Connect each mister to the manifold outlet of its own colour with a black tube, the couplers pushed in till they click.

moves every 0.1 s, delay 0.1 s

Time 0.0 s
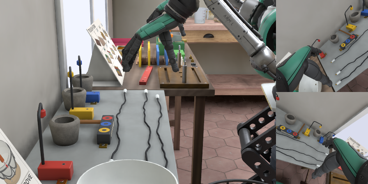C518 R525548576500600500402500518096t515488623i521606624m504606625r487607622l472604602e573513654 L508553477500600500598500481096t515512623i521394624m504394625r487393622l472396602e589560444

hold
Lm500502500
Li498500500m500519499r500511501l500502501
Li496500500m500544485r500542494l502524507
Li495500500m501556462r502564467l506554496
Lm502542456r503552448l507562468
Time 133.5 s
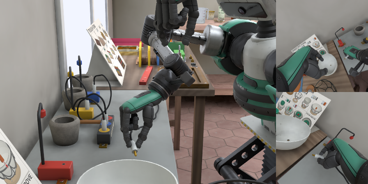C518 R496597460486596476408479467002t515534624i516557626m507545563r489543556l478542551e516542565 L519530441501600499599499516016t515474625i515432625m506456574r491460566l479461559e578543398

R482486497514492509500
R482487497514491509500
R481489497514491509500
R481491496514491510500
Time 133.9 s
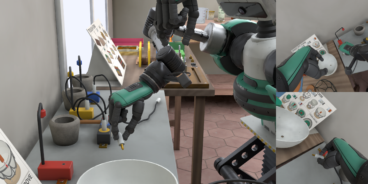C518 R488592460476597493416476451002t515534624i516557626m507545563r489543556l478542551e519537560 L519530441501600499599499516016t515474625i515432625m506456574r491460566l479461559e578543398

R481493495514491510500
R480494495514491509500
R480496494514491509500
R479498494514491510500e503506486
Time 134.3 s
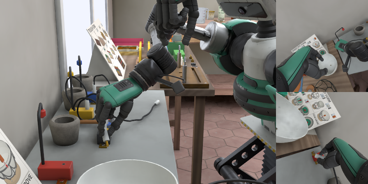C518 R479589458463592509427477436002t516534624i516557626m507545563r489543556l478542551e521535554 L519530441501600499599499516016t515474625i515432625m506456574r491460566l479461559e578543398

R479500495514491510500e500512487
R479502496514492509500e500514489
R479505497514492509500e499517490
R479506498514491510500e499516492
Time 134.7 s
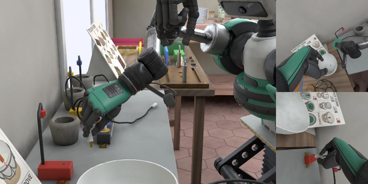C518 R469589457449583521438482423002t516534624i516557626m507545563r489543556l478542551e521541549 L519530441501600499599499516016t515474625i515432625m506456574r491460566l479461559e578543398

R480509500514491510500e498518494
R481509503514491510500e498516497
R483513505514491509500e497518499
R484514506514491509500e497517501
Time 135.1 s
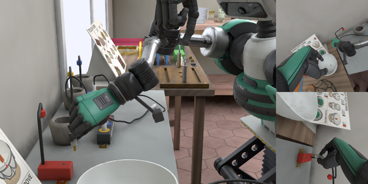C518 R462593457437572529449490414002t516534624i516557626m507545563r489543556l478542551e520546547 L519530441501600499599499516016t515474625i515432625m506456574r491460566l479461559e578543398

R486514506512492508500e497515502
R489511506510494507500e498512502
R493506504506496505500e499506503
Re499503501
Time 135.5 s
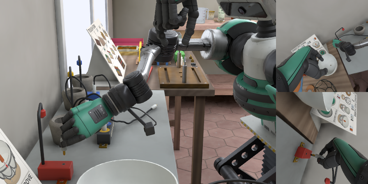C518 R456597460427560533459500409002t516534624i516557626m507545563r489543556l478542551e519552548 L519530441501600499599499516016t515474625i515432625m506456574r491460566l479461559e578543398

hold
Rt500514495i503485494
hold
hold
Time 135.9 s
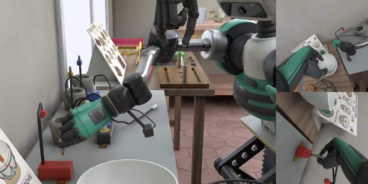C518 R455598460426559532460500408002t516534624i516557625m507545563r489543556l478542551e519553548 L519530441501600499599499516016t515474625i515432625m506456574r491460566l479461559e578543398

hold
hold
hold
R499507501500500498500e499509500
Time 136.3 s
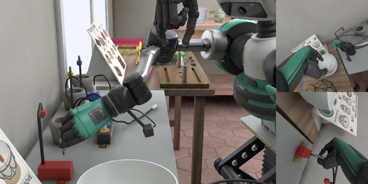C518 R455597460426559532460500408002t515533624i517557625m507545562r489543556l478542551e519553548 L519530441501600499599499516016t515474625i515432625m506456574r491460566l479461559e578543398

R498514501499500496500e498518500
R497515501e499516501
R499510500
R500505500t501515495i501487495
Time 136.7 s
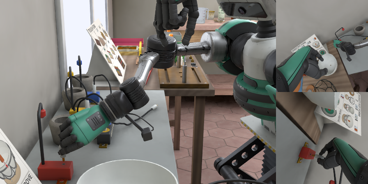C518 R455603460428562532460500408002t515534624i517557625m507545562r489543556l478542551e518558548 L519530441501600499599499516016t515474625i515432625m506456574r491460566l479461559e578543398

R501505500
R501504500
R500504500
hold
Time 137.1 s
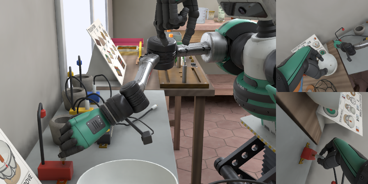C518 R455604460428561532460500408002t515534624i516557625m507545562r489543556l478542551e519559548 L519530441501600499599499516016t515474625i515432625m506456574r491460566l479461559e578543398

hold
hold
R501503501t503523492i504479491m500500501l501499500
R501506502t504529488i505473487
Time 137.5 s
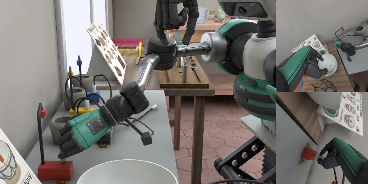C518 R455605460428561532460500408002t514534624i516557625m507545563r489543556l478542551e519559548 L519530441501600499599499516016t515474625i515432625m506456574r491460566l479461559e578543398

R500508502t504529487
R499508502i506472486
R499507502t505528488m500500499
hold
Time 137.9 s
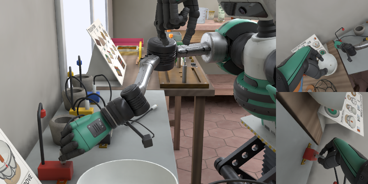C518 R455606460427561531460500408001t514536624i516557625m507545563r489543556l478541551e518560548 L519530441501600499599499516016t515474625i515432625m506456574r491460566l479461559e578543398

hold
hold
R500502501t503515495i503485494
R500498500t499500500i500499500
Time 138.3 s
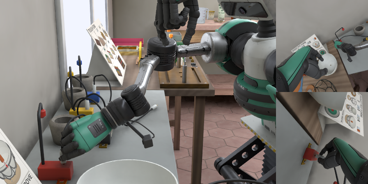C518 R455606460427561531460500408001t514535624i516557625m507545562r489543556l478541551e518560548 L519530441501600499599499516016t515474625i515432625m506456574r491460566l479461559e578543398

R499495500497503494500t500499500i500501500
R498493500494506489500t500499500i500501500
R497491501492508486500t500499499i500502499
R497491501492508486500t500498500i500502500
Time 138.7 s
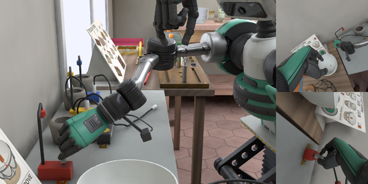C518 R455604460438572532454499411004t514533624i516559626m507545562r489543556l478541551e519559548 L519530441501600499599499516016t515474625i515432625m506456574r491460566l479461559e578543398

R496491501492508486500t500495500i499506500m500499504r500500503l500500502
R496492501491508485500t500496500r500499504l500499503
R497492501491508485500m499499508r500498507l501498506
R497493501492508487500i500501500m499500505l501498505
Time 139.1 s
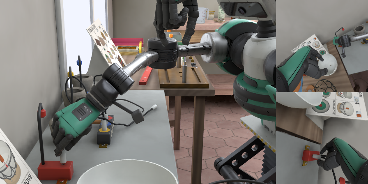C518 R454601460459587528443499418011t514529624i515565626m507544567r490541560l478540554e520559545 L519530441501600499599499516016t515474625i515432625m506456574r491460566l479461559e578543398

R498495501495505492500r500500504l500500503
Rm500500502r500500502l500500502
Rm500500502r500500502l500500502
Rt501500501m500500502
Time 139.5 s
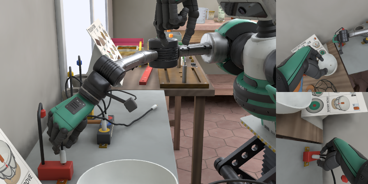C518 R454600460466591526440500420011t515528624i515565626m506544572r490541565l478539559e520558544 L519530441501600499599499516016t515474625i515432625m506456574r491460566l479461559e578543398

Rm500500502r500500502
Rm500500502
Rt500505500i500494500m500500502
R498499501500501500500t500506500
R497498502t500506500i500494500
Rt500506500i501494500l501500500
